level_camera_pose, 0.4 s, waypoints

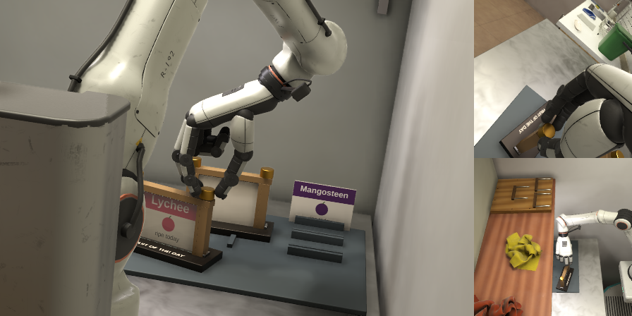R 1 412 1276, -5 100 1, -100 -5 6, 21, tips 21 44 177, 34 87 178, 9 86 178, -14 57 94, -30 56 84. Base. Camera 563, 3 27 96, 99 -12 0
R500603569495600501400495506021t500500500i500500500m500500500r500500500l500500500 B500500500

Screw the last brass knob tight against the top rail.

R500603569496600503419496559003t501511497i499495499m500494498r500501497l500500497
